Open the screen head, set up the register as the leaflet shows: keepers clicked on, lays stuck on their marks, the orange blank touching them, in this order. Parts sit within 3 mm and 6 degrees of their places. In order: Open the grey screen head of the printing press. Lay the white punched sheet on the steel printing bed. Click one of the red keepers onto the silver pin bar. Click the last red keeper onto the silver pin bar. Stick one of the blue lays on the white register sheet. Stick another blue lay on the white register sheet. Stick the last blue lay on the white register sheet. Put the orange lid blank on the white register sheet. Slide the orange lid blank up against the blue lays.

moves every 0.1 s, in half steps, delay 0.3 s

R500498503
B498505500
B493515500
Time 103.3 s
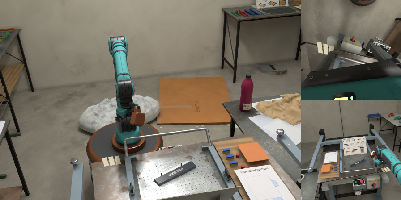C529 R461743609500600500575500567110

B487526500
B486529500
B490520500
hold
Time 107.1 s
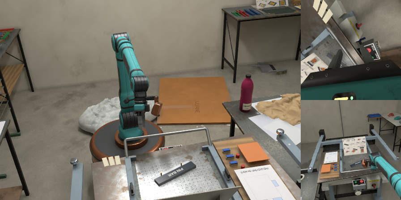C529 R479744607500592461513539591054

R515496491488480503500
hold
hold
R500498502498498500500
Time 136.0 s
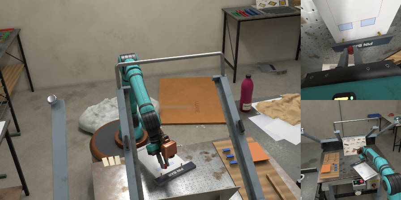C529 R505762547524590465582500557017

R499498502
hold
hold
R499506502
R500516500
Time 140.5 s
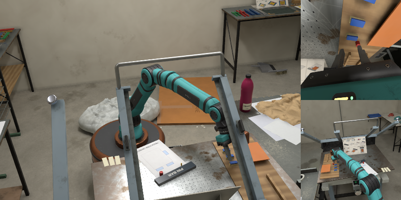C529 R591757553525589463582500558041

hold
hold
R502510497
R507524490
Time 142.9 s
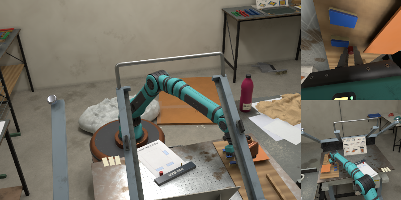C529 R599769549526589463581500558017

R397436520
R369444524500504500500
R350460528500504500500
R340478529500504500500
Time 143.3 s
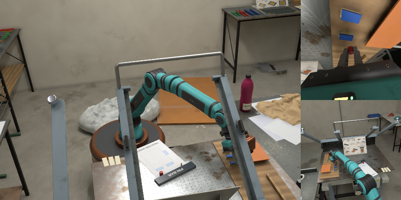C529 R593761550526589463581500558017

R336492529500504500500
R336500530500504500500
R336506531502504501500
R338514528502506501500
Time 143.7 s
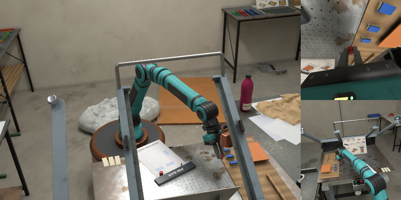C529 R570755554526589463582500557017

R350526527
R366536525
R395538523
R423534517499502502500
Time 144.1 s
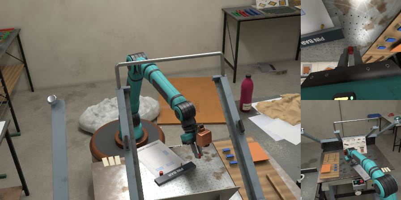C529 R545757558525589462584499555017

R455520511
hold
R492502505
hold
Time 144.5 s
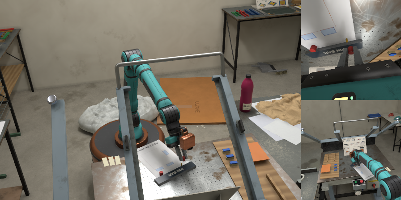C529 R527763561525589462584499554017

hold
hold
R501504503
R501514503
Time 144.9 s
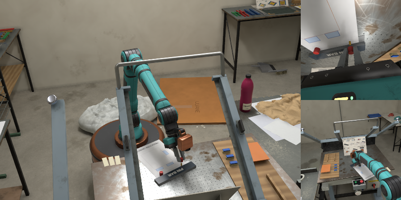C529 R526764562524589462585500553017

R501520503
R499522502
R499522502
R499524502
R500524500
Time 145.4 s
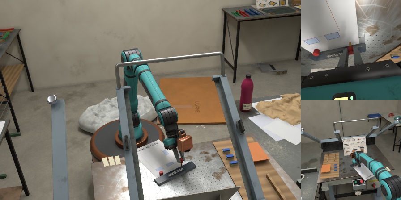C529 R526766562524589462585500553017

R500522500
R502514501
hold
hold
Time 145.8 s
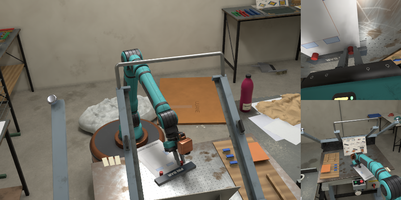C529 R526770561524589462585500553017

hold
R499500502
R499494502
R499492502
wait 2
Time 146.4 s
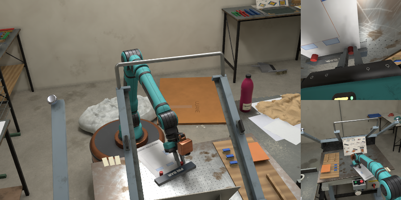C529 R526771562524589462585500553017

R499492502500500500517
hold
hold
hold
R501494503
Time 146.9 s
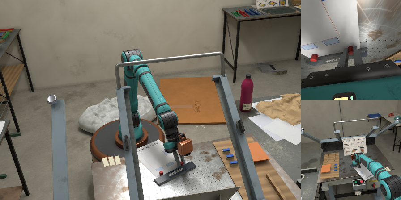C529 R526771561524589462585500553020

R501476506
R504454509500502500500
R523430519500506500500
R552416530500510500503
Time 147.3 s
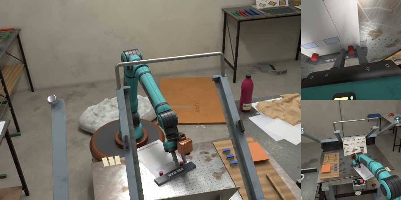C529 R526770561524589462585500553034

R591420542502516501500
R625436552502522501505
R646462558503528502500
R655482562504532502506
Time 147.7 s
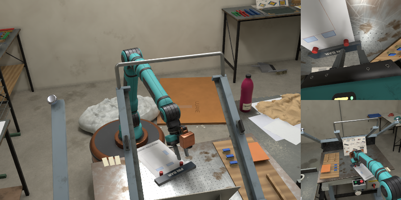C529 R531760564523589462586499551037

R660492564502532501500
R658498563502532501504
R650500560502530501500
R636500554502528501500
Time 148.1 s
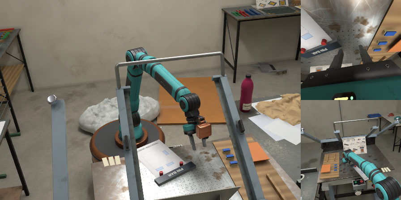C529 R556754574515590460594500535048

R610500547502522501500
R582498536502516500500
R549498522
R523498510502504500505
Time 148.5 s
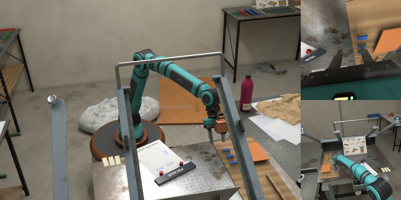C529 R576754582509591459598500521052

hold
R500496502500500498497
hold
hold
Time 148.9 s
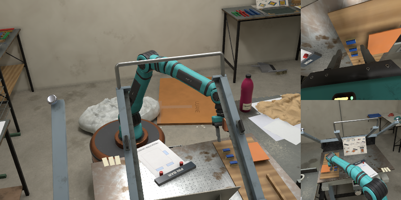C529 R585755585506591460599500516057

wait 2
R501510494
R502524488
R503542480
R502552478
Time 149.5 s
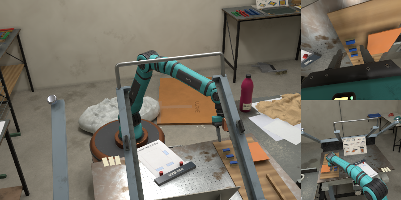C529 R585755585507591460599500516054

R501550478
R501542482
R500526488
hold
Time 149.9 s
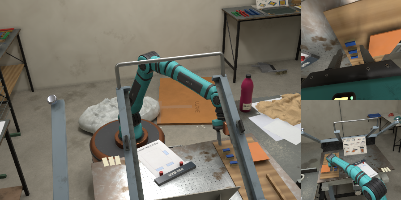C529 R585761582507591460599500516054

R500502500
hold
R500498502500500500460
R500498502500500500460
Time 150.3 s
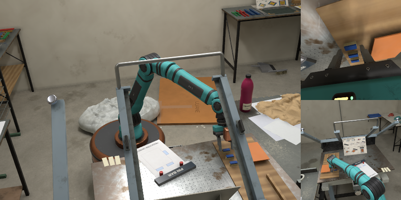C529 R585766580507591460599500516054

R498498502500500500460
R498498502500500500490
R498498502500500500490
R500498502500500500490
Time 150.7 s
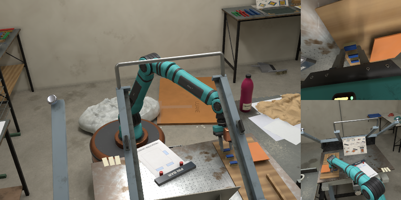C529 R586766580507591460599500516035

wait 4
R496478501
R488458498
R463442492500496500500
R432442483500492500500
R395452471500486500500
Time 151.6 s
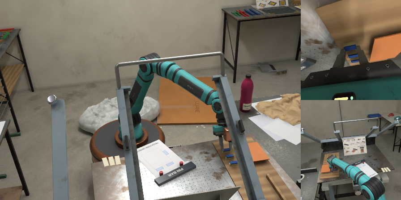C529 R585765580507591460599500516035

R367464462498482500500
R347478458500478500500
R337488457500478500500
R335496458500478502500
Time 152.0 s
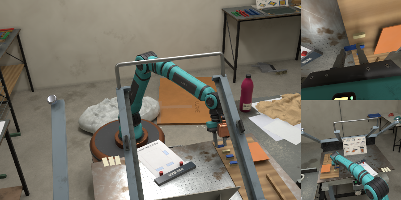C529 R572756576509591460598500522035

R335500458499478502500
R335500457497478501500
R335502457500478500500
R335508456500478500500
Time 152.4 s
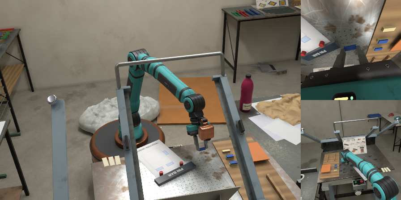C529 R550755570513591462595500532035

R339516459500478500500
R351530461499480502500
R369542467499484502500
R397546476499488502500
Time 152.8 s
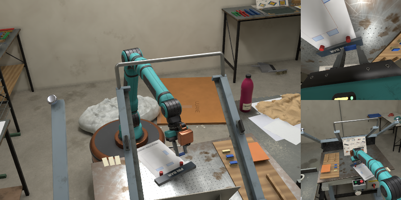C529 R524757563518591464590499544035

R425540482
R454524491
R478512498500498500500
hold
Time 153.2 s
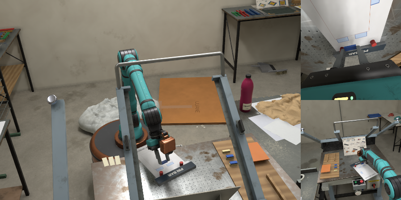C529 R504763557521591465585500552035

hold
hold
hold
R502506501
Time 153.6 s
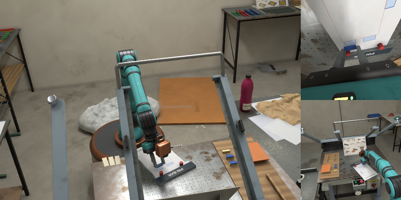C529 R499766556522591465585500553035

R502516501
R502524501
R502522501
R501516503
R501512503
hold
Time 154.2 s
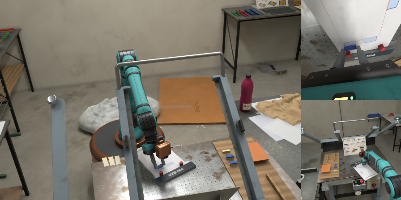C529 R500768556522591466585500553035

R501502503500500500514
R501500503500500500509
hold
hold
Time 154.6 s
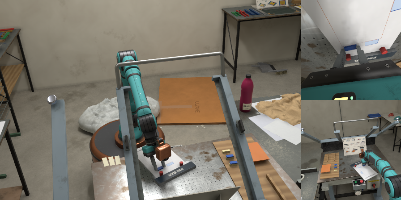C529 R500771556522591465585500553035

R501494503
R501486503
R501478503
R498478503
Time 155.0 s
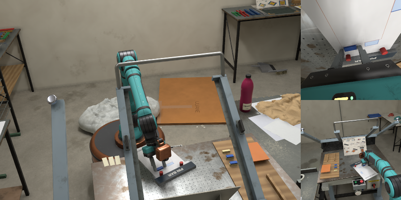C529 R500771556522591466585500553044

hold
hold
hold
R501496503498500499468
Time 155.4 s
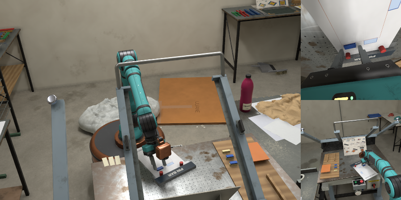C529 R500769556522591466585500553044

hold
hold
hold
hold
hold
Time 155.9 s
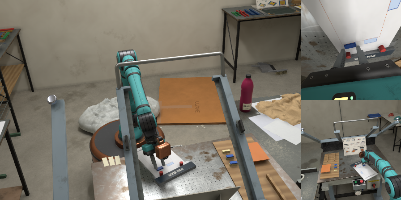C529 R500769556522591465585500553023

R501498503
R501502503
R502504501
R502506501
R502504501
R501502503
hold
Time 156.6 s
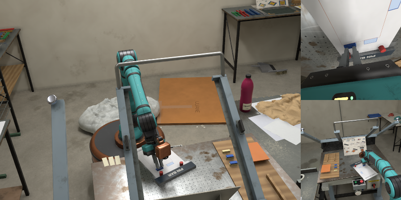C529 R500769556522591465585500553012

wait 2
R499498502
hold
R501494503
R500478504
R505456508
R528436513499504502500
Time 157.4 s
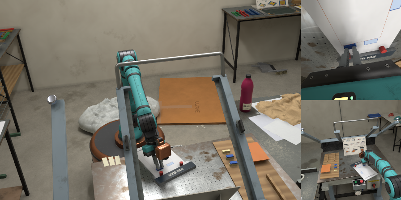C529 R500770556522591465585500553012

R558428517499508502500
R597432522499512502500
R626440527500516500509
R647454530500518500500
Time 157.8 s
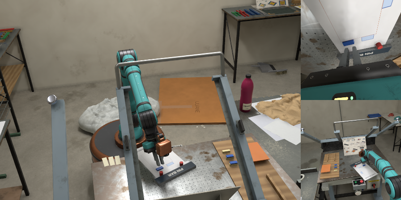C529 R502764557522591465585500552012

R658470532498520499508
R665482533498522499500
R668492534498522499508
R668496535498522499500
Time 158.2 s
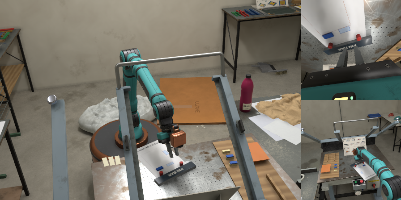C529 R524755561517591463590501543029

R668500534499522497508
R667498534499522497500
R664498534499522497506
R655500532498520499500
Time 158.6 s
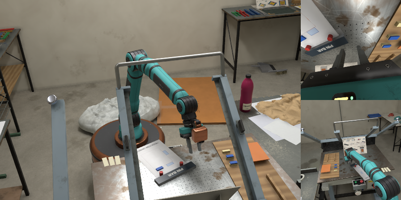C529 R547754565513591461594501533045

R641500530498518499503
R613500525500516500500
R586498518500512500500
R551498512
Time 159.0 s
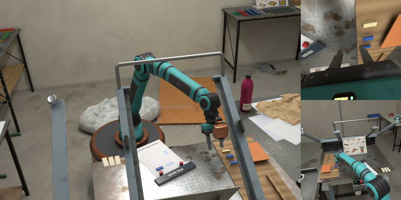C529 R575754571508591458598501521054

hold
hold
hold
hold
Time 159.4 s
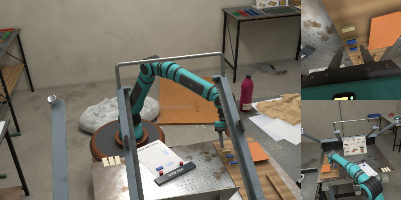C529 R586755573506591458599501516054

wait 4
R499510494
R500526488500500498500
R501544480
R502552476
R501548478
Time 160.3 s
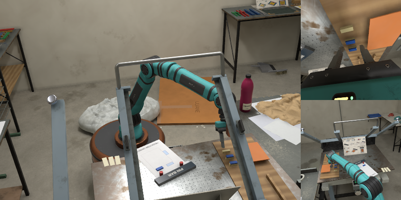C529 R587755572506591458599501516054

R501540482
R500524490
hold
hold
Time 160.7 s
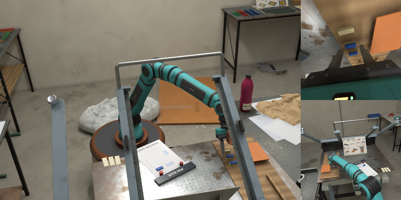C529 R587764569507591459599500515054

hold
R500498502500500500460
R500498502500500500460
R500498502500500500460
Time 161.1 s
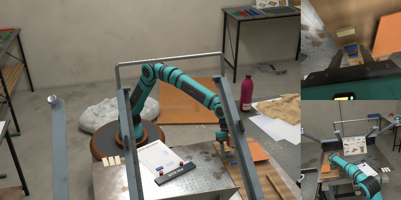C529 R587766568507591458599500516054

R500498502500500500490
R500498502500500500490
R500498502500500500490
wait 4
R496476501
R490458500
R464442500498496500500
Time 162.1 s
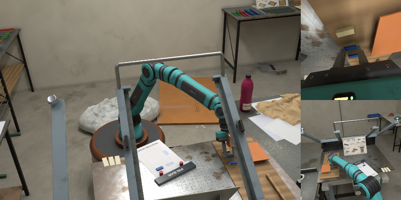C529 R587766568507591458599500515035

R432444497498490500500
R391454497500484500500
R361464494500480500500
R342478495500476500500
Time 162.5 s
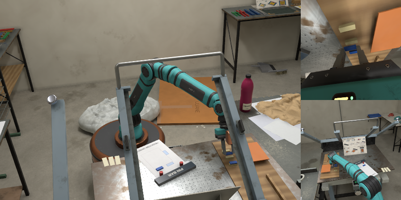C529 R585761567507591458599500516035

R333488494500474500500
R332496495500472500500
R330500494500472500500
R332510494500472500500
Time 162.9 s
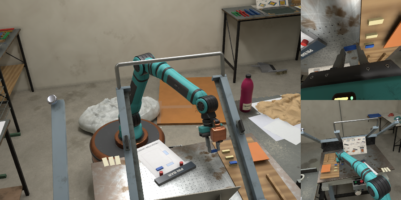C529 R564756566512590459596500527035

R334518495500472500500
R347532496500476500500
R365544498499480502500
R394546500
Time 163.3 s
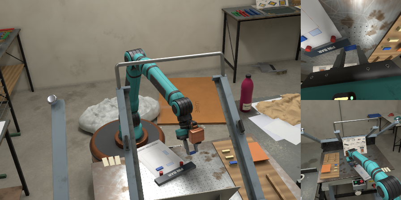C529 R537756565519590462591499542035

R424542500499492502500
R455524501
R478512501
hold
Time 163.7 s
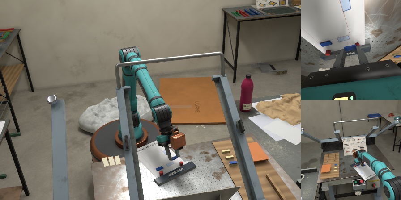C529 R516763564522590464586500552035

hold
hold
hold
hold
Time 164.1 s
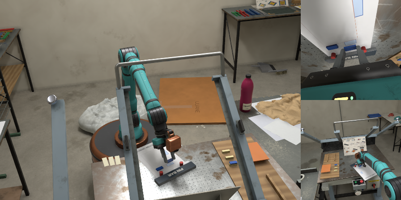C529 R512766564523590464585500553035

hold
R502496504
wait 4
R501506503
R502516504
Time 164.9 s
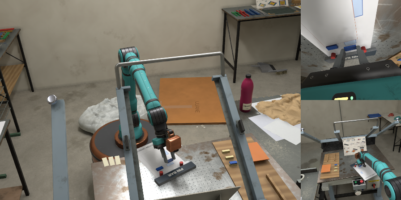C529 R513766564522590464585500553035

R502522504
R502522504
R501516503
R501512503
hold
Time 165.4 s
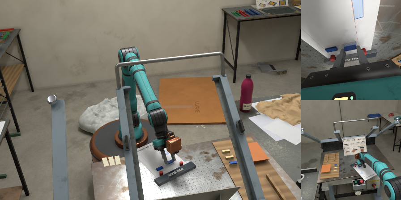C529 R513769564522590464585500553035

R501502503500500500515
R501500503502500501509
hold
hold
